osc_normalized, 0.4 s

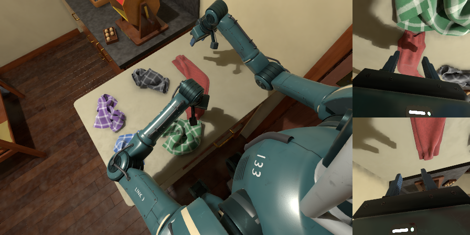R 671 -224 953, 50 -1 -87, 2 100 0, 51. L 425 -25 893, 23 -23 -95, 75 66 2, 60. Base. Camera 146 188 1505, 41 -17 -90, -56 -83 -9

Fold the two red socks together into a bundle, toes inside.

[-0.080, 0.028, 0.008, -0.002, 0.055, 0.067, 0.14, -0.018, 0.050, 0.060, 0.021, 0.022, 0.057, -0.03, 0.000, 0.000, 0.000]
